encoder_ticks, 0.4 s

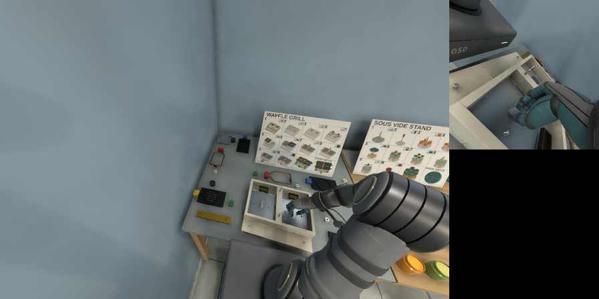R joints 27 20 -5 126 40 61 -146, 332 -60 54, 0 1 -100, 7 100 1, 7, tips 13 30 104, 20 49 105, 6 49 105. Torso joints 581. Base. Camera 18 176 695, 69 15 -71, 21 -98 0
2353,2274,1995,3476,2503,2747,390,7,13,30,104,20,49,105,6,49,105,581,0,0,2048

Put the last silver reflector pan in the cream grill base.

2353,2274,1995,3477,2503,2746,389,15,13,25,105,20,53,106,6,53,106,581,0,0,2048
